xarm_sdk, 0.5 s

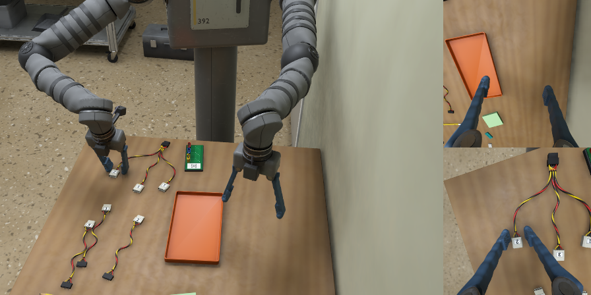R 373 -341 17, -24 9 -97, 34 94 0, 33. L 680 10 131, 0 0 -100, 50 87 0, 124. Camera 1490 -183 971, -77 11 -63, 13 99 1
right.set_servo_cartesian([372.8, -340.7, 17.3, 180.0, -14.8, 160.4])
right.set_gripper_position(226)
left.set_servo_cartesian([680.0, 10.4, 131.1, -180.0, 0.0, 150.2])
left.set_gripper_position(850)

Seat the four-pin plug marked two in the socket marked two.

right.set_servo_cartesian([372.9, -340.8, 14.8, 180.0, -14.8, 160.4])
right.set_gripper_position(99)
left.set_servo_cartesian([680.2, 10.3, 130.9, -180.0, 0.0, 150.2])
